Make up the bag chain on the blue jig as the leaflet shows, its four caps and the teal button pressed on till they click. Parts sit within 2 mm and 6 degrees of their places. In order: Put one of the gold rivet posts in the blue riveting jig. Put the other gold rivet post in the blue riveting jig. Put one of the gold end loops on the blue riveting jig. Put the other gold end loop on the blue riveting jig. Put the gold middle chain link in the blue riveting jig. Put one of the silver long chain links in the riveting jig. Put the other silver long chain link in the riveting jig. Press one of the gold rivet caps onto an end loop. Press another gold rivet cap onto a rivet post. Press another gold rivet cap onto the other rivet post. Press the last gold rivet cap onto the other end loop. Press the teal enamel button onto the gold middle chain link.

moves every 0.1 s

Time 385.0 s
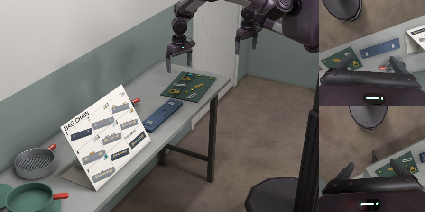C530 R612758831500600500419500442110e691731797 L521750764500600500419500442110e552636710

R502499500 L502499500
R502500501
R502503504502500501500
R504507510504500501500
R507512517505501501500
R509517523507501501500
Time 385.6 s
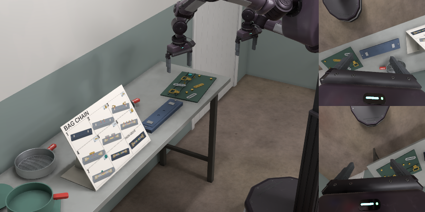C530 R613761836499600505418502442110e694732800 L521750764500600500419500442110e552636711

R511522529510500501500
R514525535511500502500
R518526539511499503500
R522528541511498503500
R525529543511497504500e530497521
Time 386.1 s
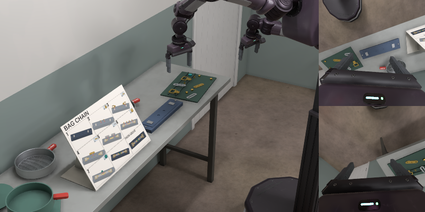C530 R620774853497597523419510443110e708732809 L521750764500600500419500442110e552636710

R530529544510496504500e533493525
R536529543508496504500e536490526
R541527542506496504500e538487525
R547526538504495503500e538483524
R553523534501495502500e539479523
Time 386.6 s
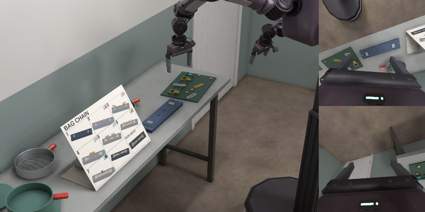C530 R642791879488592538423515438110e729726822 L521750764500600500419500442110e552636710

R559521530498495501500e538476522
R565517526495496501500e537473520
R570513521493498499500e535470518
R573508516492500498500e532468516
R575503512490501497500e529468513 L501499499
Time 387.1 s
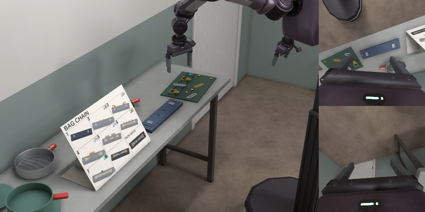C530 R678800891486595528426509433110e750710832 L521750764500600500419500442110e552636710

R574497508490503497500e525468511
R572492505490505496500e522468509
R567489502490505496500e518470508
R561486500490506496500e515472506
R554484499492506496500e511475506
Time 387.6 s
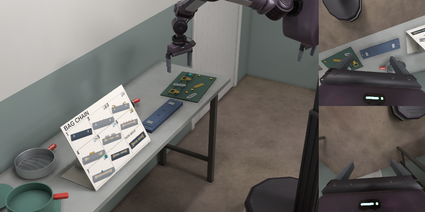C530 R716796893494599510421501439110e764692836 L521750764500600500419500442110e552636710

R546483498493506496500
R537485497494505497500
R528487497496504497500
R519491497497503498500
R510494498498502499500
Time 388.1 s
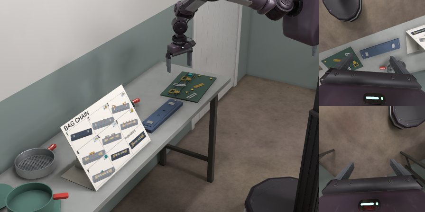C530 R735789892500600501416500446110e768682836 L521750764500600500419500442110e552636711

R504497499
R501499500
hold
hold
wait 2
R500499498
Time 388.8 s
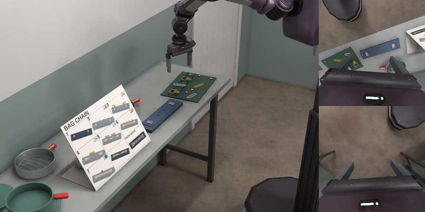C530 R736788892500600500415500447110e768682837 L521750764500600500419500442110e552636711

R500498497
hold
R501499499
hold
hold
B502502502
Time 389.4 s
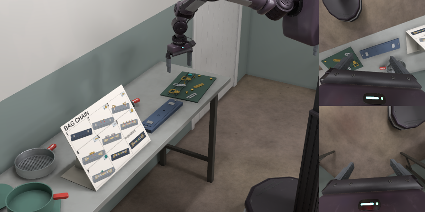C530 R736788892500600500415500447110e768682836 L521750764500600500419500442110e552636711

B506508508
B511516516
B517524523
B522531530
B527537537
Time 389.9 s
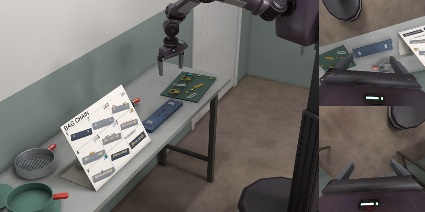C530 R718789895500600500419500442110e749682842 L511749755500600499422500437110e542636702

B530543542
B533548546
B535552550
L501499497 B537554553
B537555554
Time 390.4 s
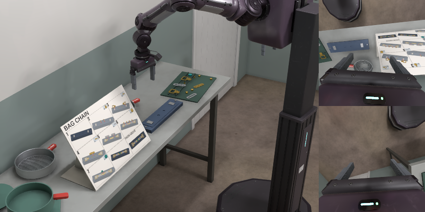C530 R659789898500600500430500429110e697682852 L480750724500600499434500425110e519636676

B537555553
B537554552
B536552551
B534549548
B531544543
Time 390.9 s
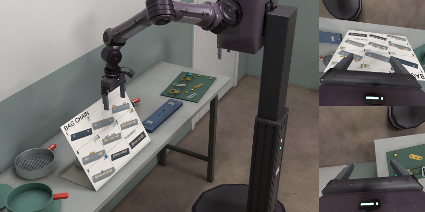C530 R586788886500600500447500415110e640682851 L449750677501600500452500412110e500636643

B527539538
B522532532
B518525525
B513518517
B507510510
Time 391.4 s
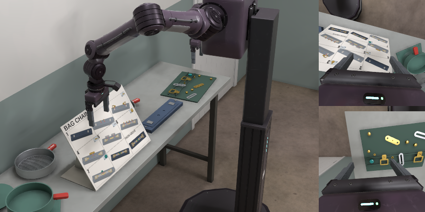C530 R550788874501600500457500410110e607681845 L437750651501600500462500407110e493636622

hold
hold
hold
hold
hold
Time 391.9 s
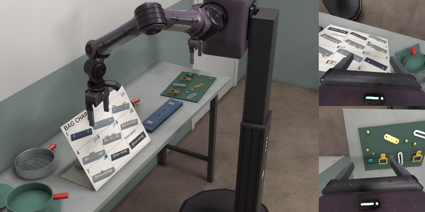C530 R549788874500600500458500409110e606682845 L438749650500600500463500407110e492636622

hold
hold
hold
hold
hold
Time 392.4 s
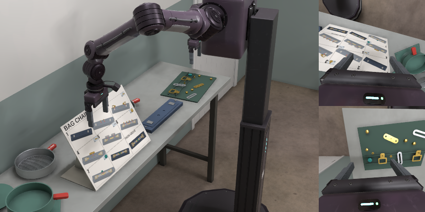C530 R548788874500600500458500409110e606682845 L437750650501600500463500407110e492636622

R501499499
R501499497
R502499496500499500500
hold
hold
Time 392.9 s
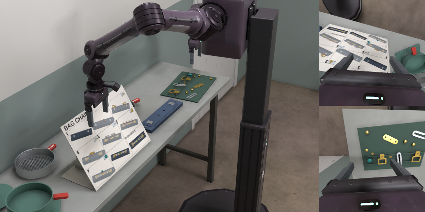C530 R549788873500600500459500409110e606681845 L437750650501600500463500407110e492636622

hold
R501504499500500500460
R500509498500500500460
R500517498500500500460
R500524498
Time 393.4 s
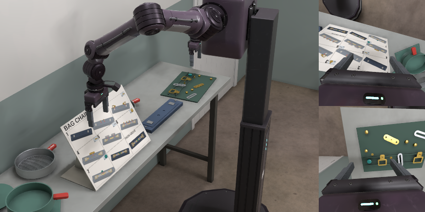C530 R549793873500600500459500409110e605685844 L437750650501600500463500407110e492636622

R500528497
R501527498501500501460
R501521498501500501460
R501516498500500500460
R500510499500500500463
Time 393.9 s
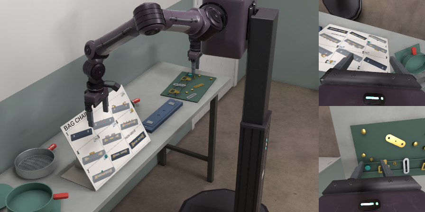C530 R548805872500600500459500409050e601694841 L437750650501600500463500407110e492636622

R501506500
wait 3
R501499499
hold
hold
R500505500
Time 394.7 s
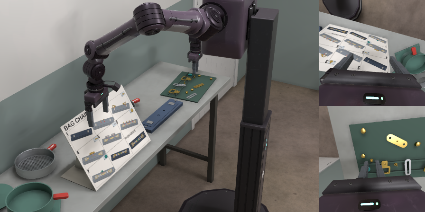C530 R548808872500600500459500409020e601695840 L437750650501600500463500407110e492636622

R500510500
R500514499
R501514500
R501512500
R501507500
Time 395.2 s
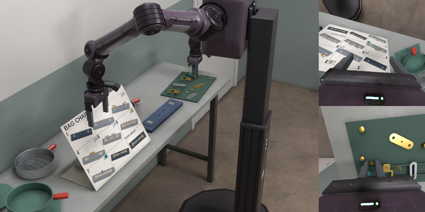C530 R548815872500600500459500409020e597700838 L437750650501600500463500407110e492636622

R501503499
hold
hold
R501499499500500500480
hold
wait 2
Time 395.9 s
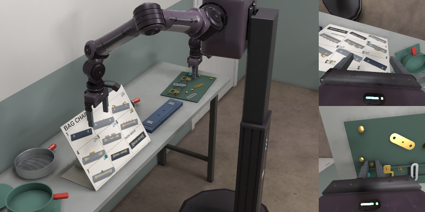C530 R548816872500600500459500409020e597700838 L437750650501600500463500407110e492636622

hold
hold
hold
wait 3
R501492500
R500485499
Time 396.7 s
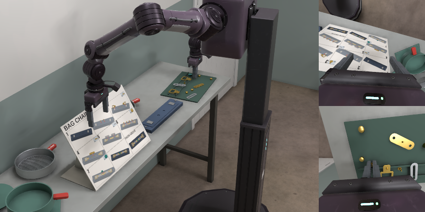C530 R548815872500600500459500409005e597700838 L437750650501600500463500407110e492636622

R499481494500498500500
R496480487500495500500
R491483477500492500500
R486489468500488500500
R483495459500484500500
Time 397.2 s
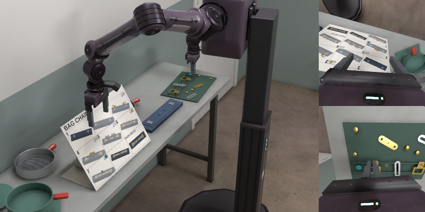C530 R544806863500600500470500404005e602694840 L437750650501600500463500407110e492636622

R480498453500482500500
R478499450500482500500
R478500450500482500500
R479500450499482500500
R479500450499481500500
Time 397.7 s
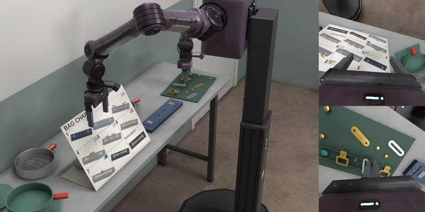C530 R533806839500600500501500400005e598700838 L437750650501600500463500407110e492636622

R479500450500481500500
R478500451500482501500e477517490
R478500451500482500500
R479500451500482500500
R479500451500481500500
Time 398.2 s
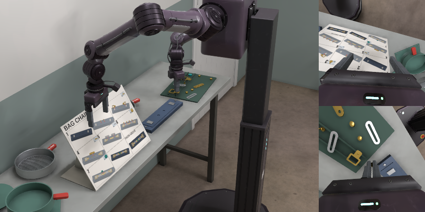C530 R518806809500600500540500408005e586710832 L437750650501600500463500407110e492636622

R479500451500481500500
R479500451500482500500
R479500451500482500500
R479500451500482501500
R480500452500482501500
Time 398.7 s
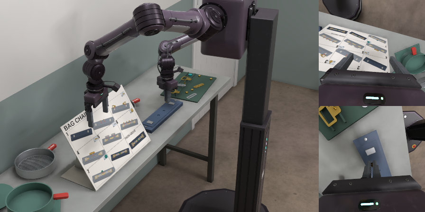C530 R507806784500600500567500426005e569719820 L437750650501600500463500407110e492636622

R482500457500483500500
R484500463500486500500
R488502471499489500500
R492504480499492500500
R496507488500495501500
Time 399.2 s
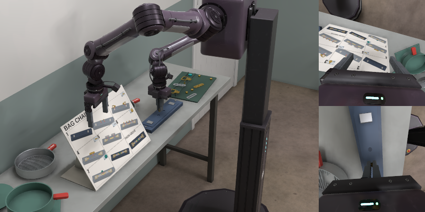C530 R497808763501600500585499448005e556721808 L437750649501600500463500407110e492636622

R498508494500497501500
R499506497
R500504499
hold
R502501501
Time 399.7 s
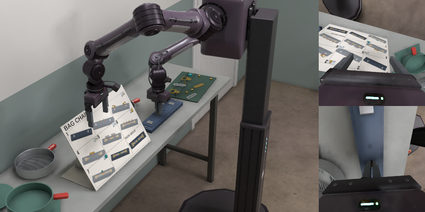C530 R496811761500600500587500450005e554721806 L437750650501600500463500407110e492636622

R502500501
hold
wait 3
R501499502
hold
hold
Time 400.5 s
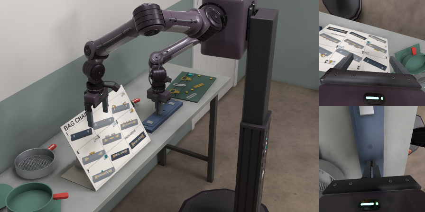C530 R496811761500600500586500450005e555721807 L437750650501600500463500407110e492636622

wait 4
R501500501
R501500502
R501500502
R501501502
R501502502
R502503501
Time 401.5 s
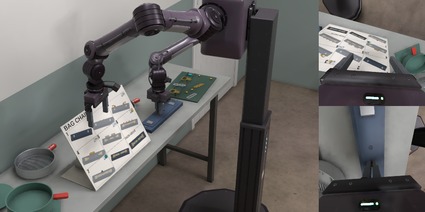C530 R496812762500600500586500450005e555721807 L437750650501600500463500407110e492636622

R501503500
R501502500
R501501501
R501501501
hold
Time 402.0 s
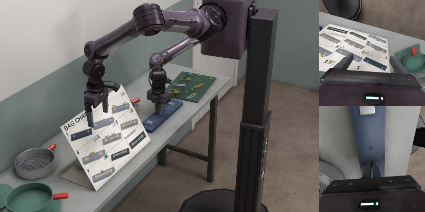C530 R496813762500600500586500450005e555721807 L437750650501600500463500407110e492636622

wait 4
R502500501500500500510
hold
hold
hold
R501500500
hold
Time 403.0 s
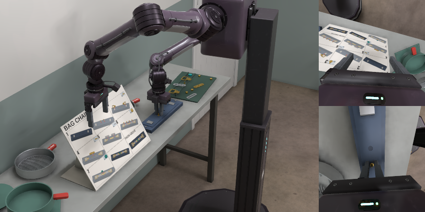C530 R496813762500600500586500450015e555721807 L437750650501600500463500407110e492636622

R501497500
R501492500
R502488503500501500500
R503487508500503500500
R506489515500506500503
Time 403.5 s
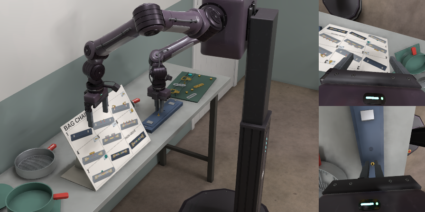C530 R496809764500600500585500448015e556721808 L437750650501600500463500407110e492636622

R509491522500510500500
R513495530500514500500
R515498537500517500500
R516499541500518500500
R516500542500518500500
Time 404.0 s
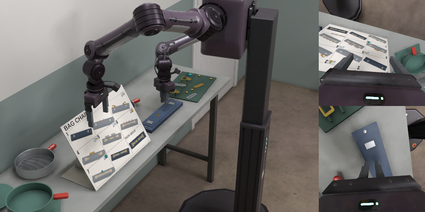C530 R504807783500600500565500424018e567719818 L437750650501600500463500407110e492636622

R516500542500519500500e520490520
R516499541500519500500
R516499541500519500500
R516500541500519500500
R516500541500518500500
